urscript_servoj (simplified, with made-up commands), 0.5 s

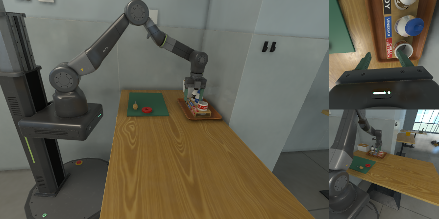R joints -19 55 57 0 67 -81, 687 148 102, 0 0 -100, 98 18 0, 77. Torso joints 396. Base. Camera 522 -778 469, 1 90 -44, 100 2 6
servoj([-0.3328, 0.9665, 0.9982, -0.0006, 1.1761, -1.4187])
rq_move(76)
set_torso([0.396])
set_base([0.000, 0.000, 0.0000])

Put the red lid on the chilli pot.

servoj([-0.3872, 0.7905, 1.4425, -0.0013, 0.9083, -1.3637])
